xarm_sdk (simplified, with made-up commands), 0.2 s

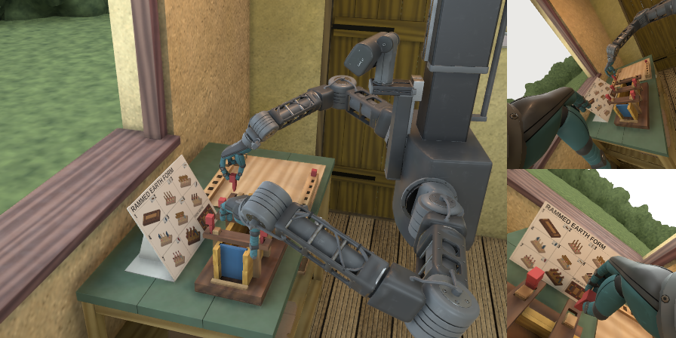R 588 -273 251, 0 1 -100, 98 -19 0, 17, tips 15 30 124, 24 62 125, 6 62 126, -10 42 56. L 470 328 433, 13 -23 -96, -48 84 -26, 96, tips 15 12 123, 21 -106 124, 4 -106 125, -13 -107 122. Base. Camera 339 1294 1104, 10 -88 -46, -99 -12 0
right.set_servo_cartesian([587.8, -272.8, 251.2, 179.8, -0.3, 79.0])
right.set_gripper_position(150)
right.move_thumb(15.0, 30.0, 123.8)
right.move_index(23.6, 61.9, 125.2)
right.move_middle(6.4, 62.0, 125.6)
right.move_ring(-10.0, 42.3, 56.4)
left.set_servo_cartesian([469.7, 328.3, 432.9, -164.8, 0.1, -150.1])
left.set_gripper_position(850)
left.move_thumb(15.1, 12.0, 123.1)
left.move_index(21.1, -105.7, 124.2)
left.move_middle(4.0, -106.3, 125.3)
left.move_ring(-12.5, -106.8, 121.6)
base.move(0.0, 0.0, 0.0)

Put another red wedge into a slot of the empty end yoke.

right.set_servo_cartesian([586.0, -271.5, 238.2, 181.5, 0.9, 78.0])
right.set_gripper_position(22)
right.move_thumb(16.1, 45.0, 119.1)
right.move_index(22.3, 55.1, 122.3)
right.move_middle(5.9, 53.3, 121.4)
right.move_ring(-9.9, 41.9, 56.6)
left.set_servo_cartesian([469.6, 328.4, 433.0, -164.8, 0.1, -150.1])
base.move(0.2, 0.0, 0.0)
